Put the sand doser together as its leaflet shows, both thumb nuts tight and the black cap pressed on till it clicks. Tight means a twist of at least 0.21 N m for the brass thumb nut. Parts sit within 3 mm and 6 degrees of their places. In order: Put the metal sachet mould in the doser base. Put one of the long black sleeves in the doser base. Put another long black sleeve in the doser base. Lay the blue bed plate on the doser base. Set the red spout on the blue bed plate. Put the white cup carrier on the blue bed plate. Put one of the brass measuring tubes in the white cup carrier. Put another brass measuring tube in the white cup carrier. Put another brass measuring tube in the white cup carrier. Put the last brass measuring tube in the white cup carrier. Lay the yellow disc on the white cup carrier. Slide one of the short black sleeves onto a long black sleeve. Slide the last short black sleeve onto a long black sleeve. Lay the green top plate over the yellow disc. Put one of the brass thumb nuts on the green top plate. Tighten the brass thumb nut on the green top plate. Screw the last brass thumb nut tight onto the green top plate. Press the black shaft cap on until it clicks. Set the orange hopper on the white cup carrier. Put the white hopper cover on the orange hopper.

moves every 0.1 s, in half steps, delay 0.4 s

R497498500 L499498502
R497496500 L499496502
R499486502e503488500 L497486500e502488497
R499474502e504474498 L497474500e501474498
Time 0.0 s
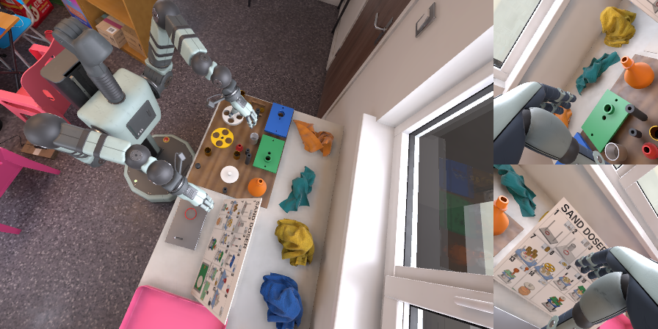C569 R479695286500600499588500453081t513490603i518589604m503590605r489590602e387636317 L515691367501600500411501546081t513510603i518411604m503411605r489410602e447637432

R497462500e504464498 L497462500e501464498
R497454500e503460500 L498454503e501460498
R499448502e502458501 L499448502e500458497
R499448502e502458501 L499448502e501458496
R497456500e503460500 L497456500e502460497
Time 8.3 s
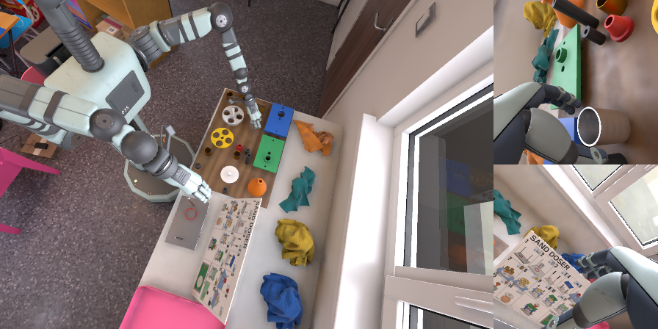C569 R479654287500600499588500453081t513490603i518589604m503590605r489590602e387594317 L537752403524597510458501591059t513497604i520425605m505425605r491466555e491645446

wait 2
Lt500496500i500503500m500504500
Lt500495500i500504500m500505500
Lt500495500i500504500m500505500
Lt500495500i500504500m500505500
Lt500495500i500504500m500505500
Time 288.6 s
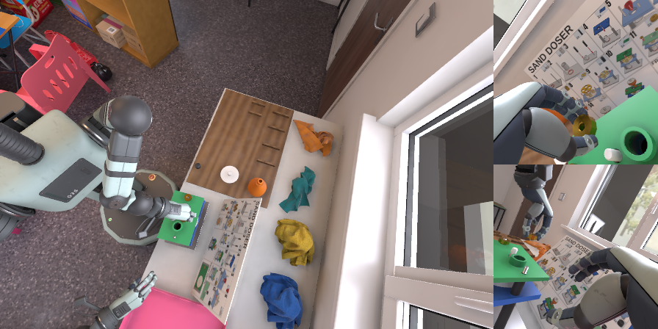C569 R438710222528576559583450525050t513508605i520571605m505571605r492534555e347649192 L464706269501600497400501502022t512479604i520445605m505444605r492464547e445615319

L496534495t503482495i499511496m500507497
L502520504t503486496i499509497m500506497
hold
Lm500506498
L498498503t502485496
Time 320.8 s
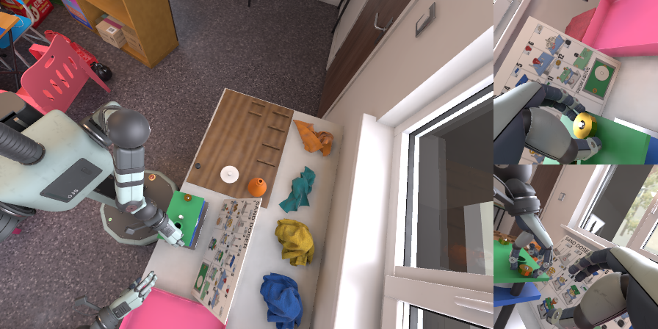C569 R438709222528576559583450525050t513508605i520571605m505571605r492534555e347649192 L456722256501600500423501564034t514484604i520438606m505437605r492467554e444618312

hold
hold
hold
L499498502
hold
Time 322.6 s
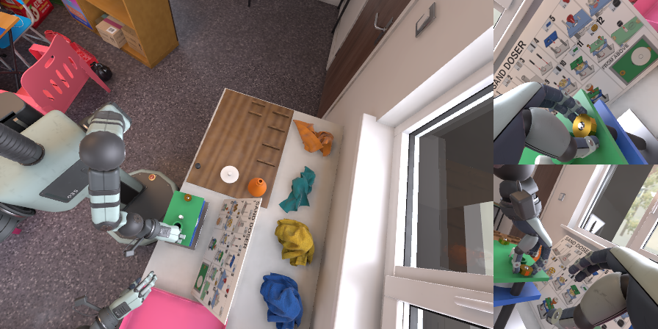C569 R438710222528575559583450525050t513508605i520571605m505571605r492534555e347649192 L456721256502600499401502517025t513480605i520443606m505443605r492467555e432621299

Lr500500498
Lr500500498
L500500503500528500500r500500498
L500500503502568501500
L500498503500590500500t503475491i498516495m500510496r500499498
L500498503500592500500t500473489i497518494m500511495
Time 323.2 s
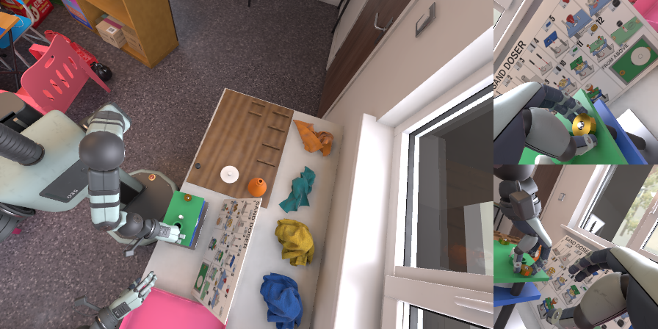C569 R438709222528575559583450525050t513508605i520571605m505571605r492534555e347649192 L455721256502600499401502517022t512478604i520444606m505443605r492466551e431621299

L500498500500566500500t497470487i497520493m501511495
L498498499498528499500t492470487r500499499
L496498499t489471487m501507496
L496498499500502500500t487471487
hold
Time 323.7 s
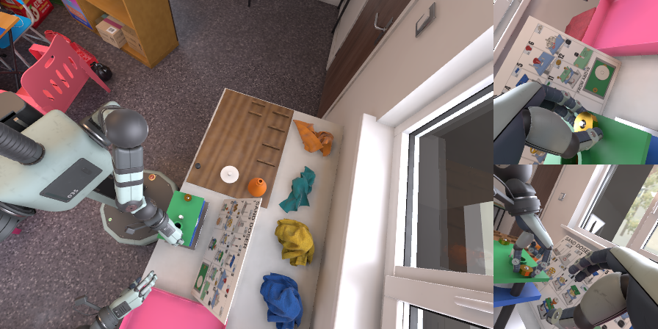C569 R438709223528576559583450525050t513508605i520571605m505571605r492534555e347649192 L456722256501600500432501573019t523477604i520443606m504448604r492466548e443618312

Lt486471487r500499499
hold
Lt484471487
Lt488472489i498518494m500507497
Lt496488497i500509498m501503499
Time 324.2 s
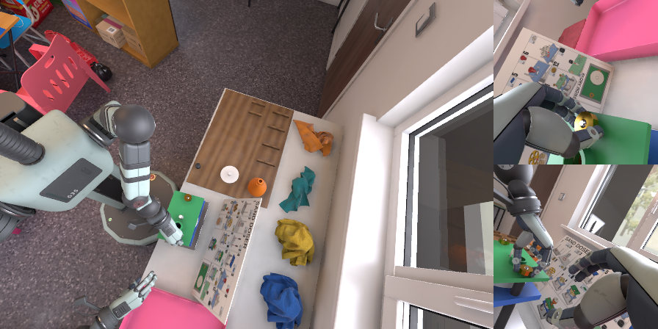C569 R438709222528576559583450525050t513508605i520571605m505571605r492534555e347649192 L456722256502600499436502577018t524477604i520443606m504448604r492465547e446618316

Lt501500500i501500500m501500500
Lt501500500i500499500m501500500
L496498499t499500500m500499500
Lt499500500i499499500m500499500
Lt499501500i500498500m500498500
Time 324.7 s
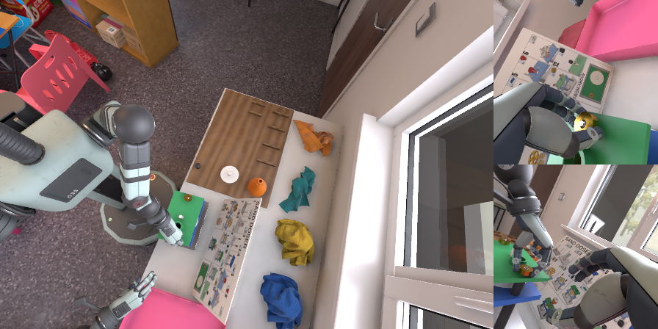C569 R438709222528576559583450525050t513508605i520571605m505571605r492534555e347649192 L456722256502600499436502577020t523478604i520443606m504448604r492464546e446618315

Lt497505500i500495500m500494500r500501502
Lt493508500i500494499m501490500r500501504
Lt491505500i500496499m501490500r500501505
Li500499499m501496500r500501505
Lt495500500m501500501r500501504
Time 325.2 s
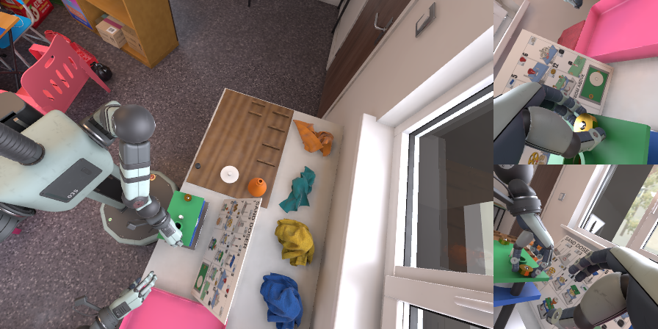C569 R438710222528575559583450525050t513508605i520571605m505571605r492534555e347649192 L456721256502600499437502577025t524480604i520440606m504444604r492464546e446618316

Lr500501504
hold
hold
L500476503t499502500i500497500m500498500
L502454507500502500500
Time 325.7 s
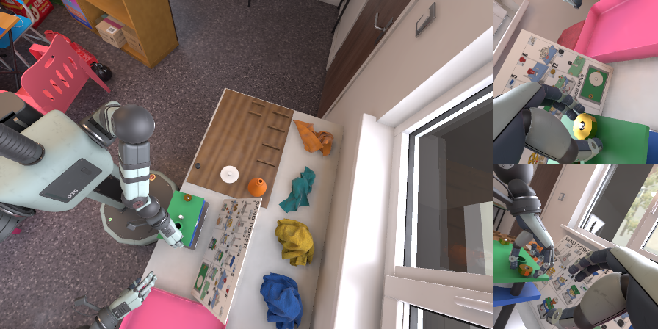C569 R438709222528575559583450525050t513508605i520571605m505571605r492534555e347649192 L456721256502600499437502577037t514486604i519436605m505436605r492466553e446618315

L513446532500506500500m500498500e511474566
L530450560500510500500
L542458580500514500500
L546466588500516500500
L546470592500518500500
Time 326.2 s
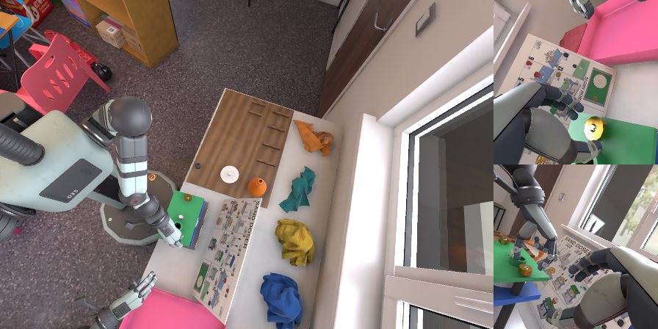C569 R438710222528575559583450525050t513508605i520571605m505571605r492534555e347649192 L456715257502600499438502578040t513487604i520434605m505435605r492466555e445615319

L543472595502518501500
L538484599502518501500
L532496597500516500500
L520510580500514500500e502556600
L511518561501512498500e511570581
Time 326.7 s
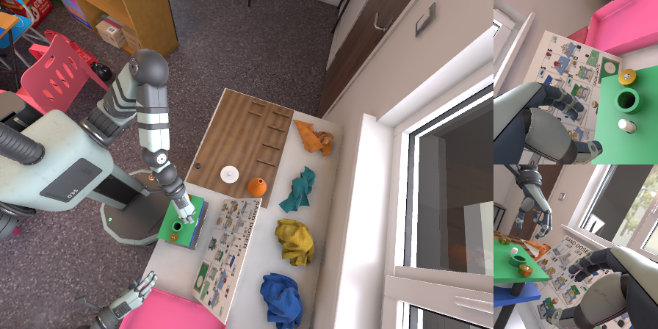C569 R438709222528575559583450525050t513508605i520571605m505571605r492534555e347649192 L467705279501600499450502586041t513487604i520434605m505434605r492466555e451613352

L507522553503510500500e524610584
L503526552502508501500e526648582
L499538562502508501500e516676572
L495548566500510500500
L488560569500512500500e471686538
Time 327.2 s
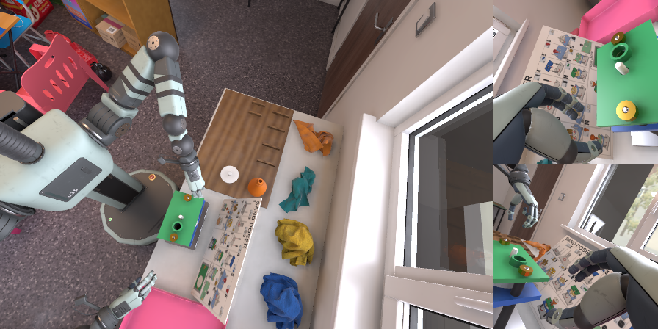C569 R438709222528576559583450525050t513508605i520571605m505571605r492534555e347649192 L473707300501600498462502593041t513487604i520434605m505434605r492466555e452628385

L483570570503512500500e448652529
L483576575504510501500e427608530
L483576575503512500500e416568534
L483576575503512500500e413534539
L483574572501512498500e421506535
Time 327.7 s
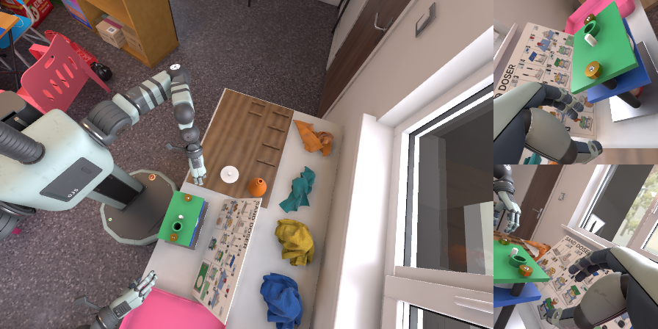C569 R438709223528576559583450525050t513508605i520571605m505571605r492534555e347649192 L472720316500600497473503596041t513487604i520434605m505434605r492466555e452677403

L486570565500510500500e434490531
L489566557500510500500e448498519
L492556537501506498500e471508505
L494544515e487508500
L496524505e497508498
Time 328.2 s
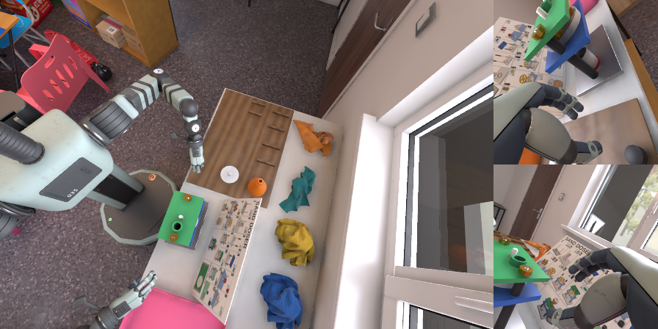C569 R438709223528576559583450525050t513508605i520571605m505571605r492534555e347649192 L468741336500600498483502599041t513487604i520434605m505434605r492466555e429695412

L499508502
hold
hold
hold
L497498500500502500500
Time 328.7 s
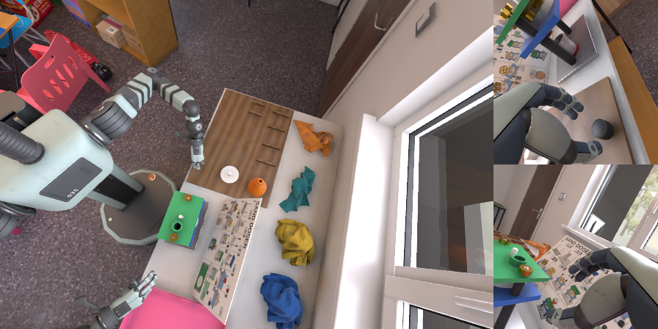C569 R438709222528576559583450525050t513508605i520571605m505571605r492534555e347649192 L467753342500600498486502599041t513487604i520434605m505434605r492466555e421696414

L498504499
L498520496
L498532493501500498500
L499532494
L500530497
L497526500
L497520500
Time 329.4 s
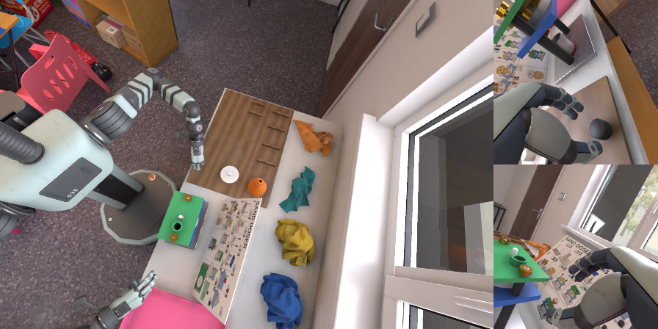C569 R438709222528576559583450525050t513508605i520571605m505571605r492534555e347649192 L466755342500600498487502599041t513487604i520434605m505434605r492466555e421697414

L499510502
hold
hold
hold
hold
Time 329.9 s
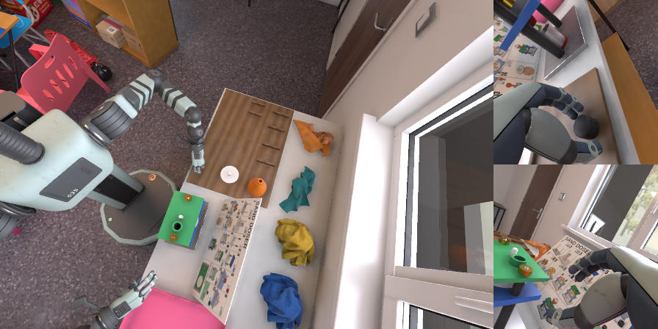C569 R438709222528576559583450525050t513508605i520571605m505571605r492534555e347649192 L467763341500600499487501599041t513487604i520434605m505434605r492466555e422698413

L497498498
hold
L498496499
L498498499
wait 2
L499500502500500497500
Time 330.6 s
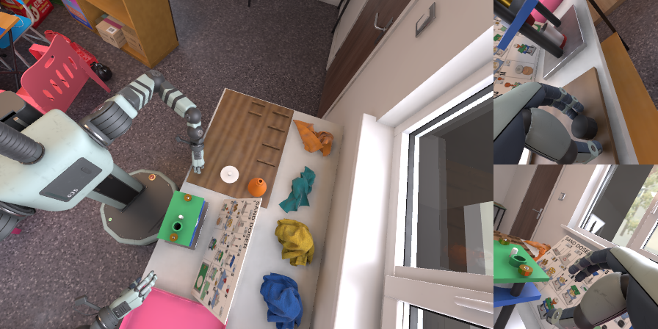C569 R438709222528576559583450525050t513508605i520571605m505571605r492534555e347649192 L466763341500600499487501599041t513487604i520434605m505434605r492466555e422698413

L502502501e494510498
hold
hold
hold
hold
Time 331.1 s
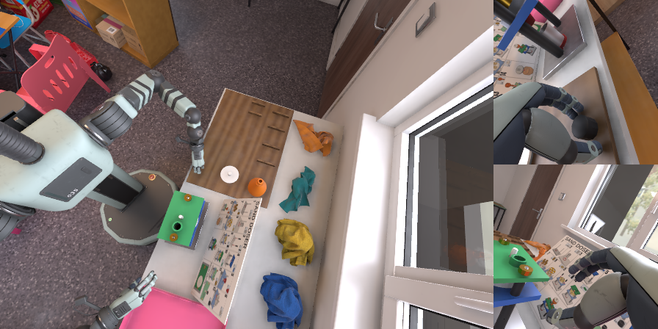C569 R438709222528576559583450525050t513508605i520571605m505571605r492534555e347649192 L467764341501600499487501599041t513487604i520434605m505434605r492466555e422698413

Lt500498500i500501500m500502500
Lt500495500i500505500m500505500
Lt500495500m500505500
Lt500495500i500504500m500505500
Lt500496500i500504500m500506500
Lt500496500i500504500m500505500
Lt500496500i500504500m500506500
Lt500496500i500504500m500506500
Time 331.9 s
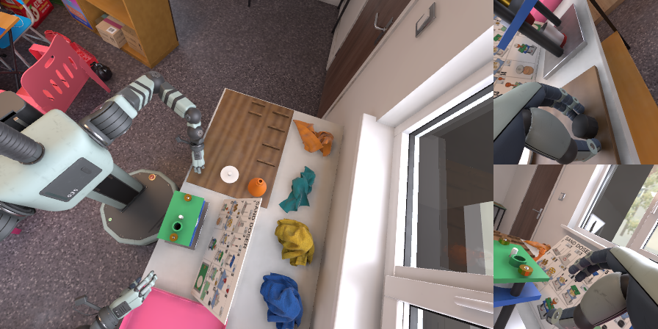C569 R438709222528576559583450525050t513508605i520571605m505571605r492534555e347649192 L467764341501600499487502599034t513484604i520437605m505438605r492466555e421700413

Lt500501500i500504500m500501499
Lt500501500i500504500m500500499
Lt500498499i500499500m500502499
Lt501486497i500503499m500507498r500500499
Lt502478494i499507498m499511497r500500497
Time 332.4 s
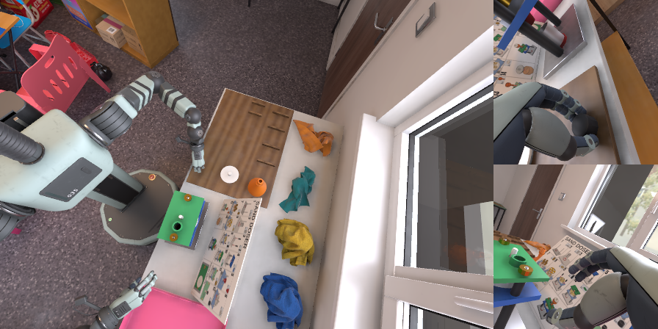C569 R438709222528576559583450525050t513508605i520571605m505571605r492534555e347649192 L467764341501600499487502599023t513479605i520443605m505445606r492466555e421700413

Lt502479494i499509498m499511496
L499494502i499509497
L497474500i499510497m500511495r500500498
L500452497500498500500t501480493r500500498
L506432479498488499500t501479493m500511495r500500498
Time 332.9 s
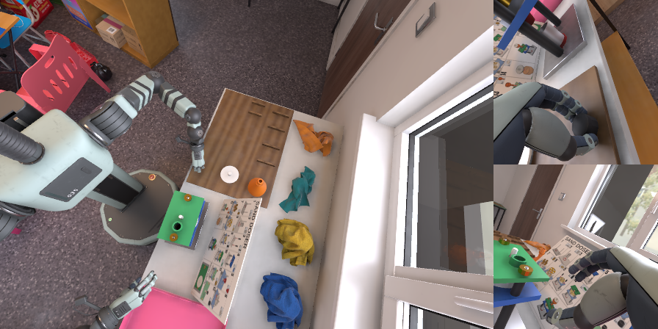C569 R438709222528576559583450525050t513508605i520571605m505571605r492534555e347649192 L467764341501600499487502599020t513478604i520444605m505446605r492466554e421700413

L513420460500478500500t501478493m500512495r500500498
L515414446500472500500t501478492i498510497r500500498e551482489
L519412439501468498500t502475491i498511497m499513494r500500498
L520414437501466498500t502473489i498512496m499515493r500499498
L520414437498466499500
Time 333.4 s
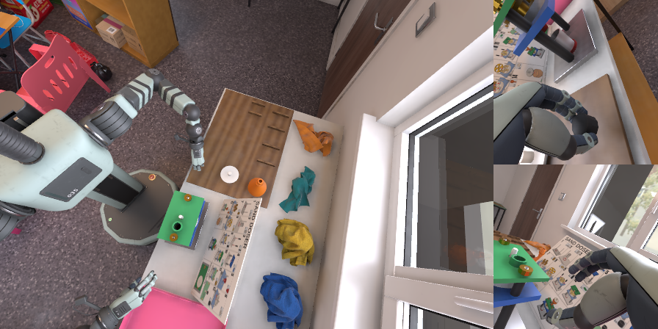C569 R438709223528576559583450525050t513508605i520571605m505571605r492534555e347649192 L467754339502600498483502599019t513477604i520445605m505447605r492466551e422697414

L517414435498466499500i498513496
L513416432500464500500r500499499
L512424431499462502500
L505432431500462500500e574382398
L492444431500462500500e567416378
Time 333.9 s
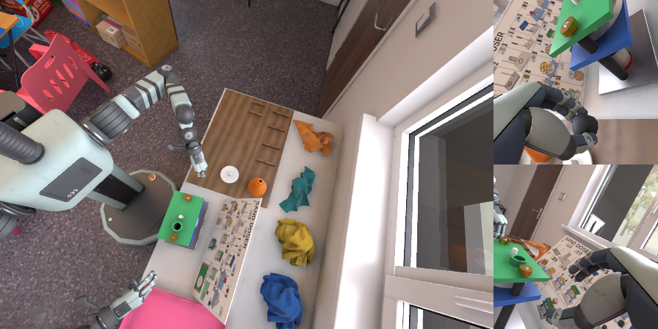C569 R438709222528576559583450525050t513508605i520571605m505571605r492534555e347649192 L473731323503600500455501589018t513477604i520445605m506447606r492465548e442684409

L477456430497462500500
L472466434497462498500e523398360
L469472434498462499500e494386352
L465482436500462500500e468392350
L461490438500462500500e447408355
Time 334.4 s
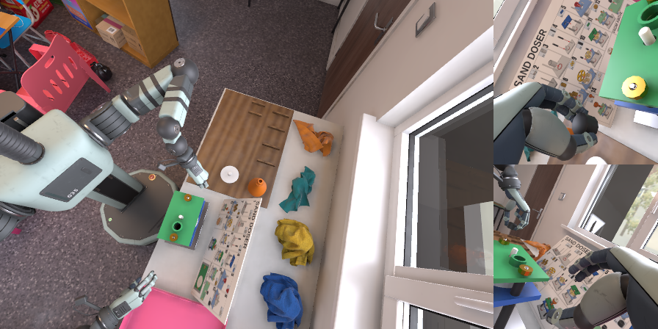C569 R438709222528576559583450525050t513508605i520571605m505571605r492534555e347649192 L475712305502600502427501569018t513477604i520445605m506447606r492464547e466652384

L461492438500462500500e433426364
L462496441500464500500e423444376
L466510449500468500500e425464391
L472524461500474500500e436484409
L484534481498486499500e458498436
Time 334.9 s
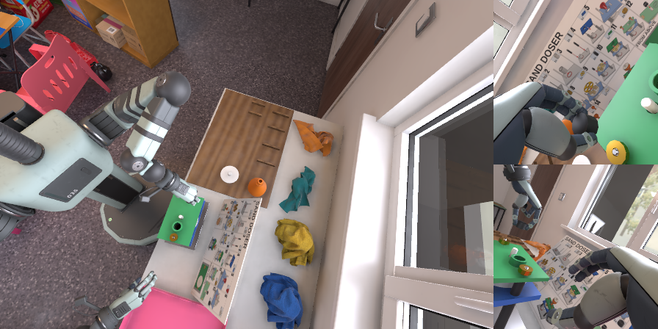C569 R438709222528576559583450525050t513508605i520571605m505571605r492534555e347649192 L468705287502600502408502538018t513477604i520445605m506447606r492464547e462624345

L495536496e486510462
L500524503
Lt503474490m499516492
L499498504500500500500
L498498503
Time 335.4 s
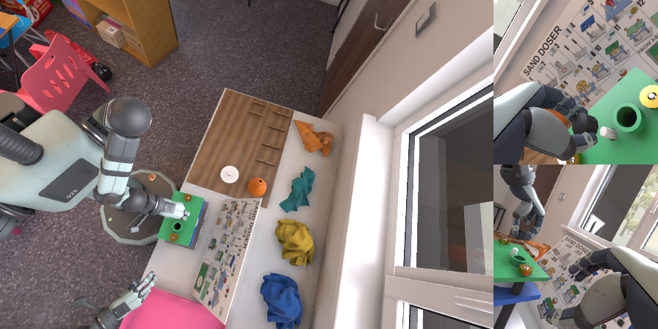C569 R438709222528575559583450525050t513508605i520571605m505571605r492534555e347649192 L460710275503600503401502513018t513477604i520445605m506447606r492464547e444615318

Lt503472488i497514495
L498508503501500498500t503470487m497517491
L496516505502500497500i497515495
L496516505
L498512503
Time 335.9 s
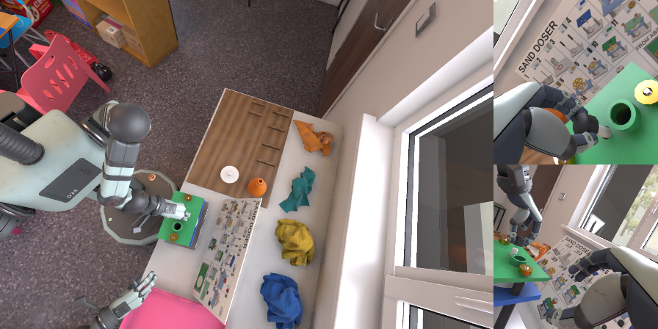C569 R438709222528575559583450525050t513508605i520571605m505571605r492534555e347649192 L460713275502600502401502513019t514477604i521445605m507447606r492464547e444616315

L499514504
L499520504
L496526502
L496522502
L496518502
